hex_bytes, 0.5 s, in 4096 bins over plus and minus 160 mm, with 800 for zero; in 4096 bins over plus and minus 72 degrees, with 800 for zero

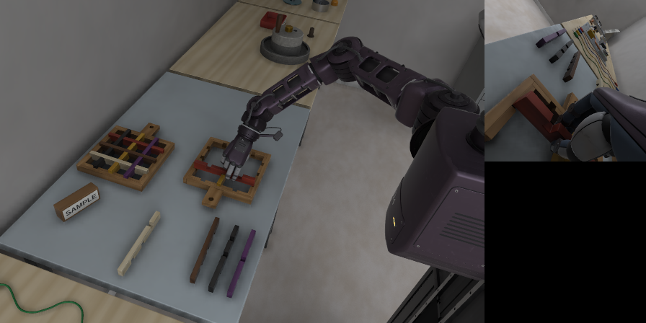R 52 764 785, -22 98 2, -35 -6 -93, 7, tips 13 29 105, 21 48 106, 5 49 105, -8 33 50, -17 31 48. Base. Camera 1653, 7 67 74, 99 -10 0

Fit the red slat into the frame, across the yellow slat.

7F97F8829800800800FFF800800800800800800800800800800800800800800800800800800
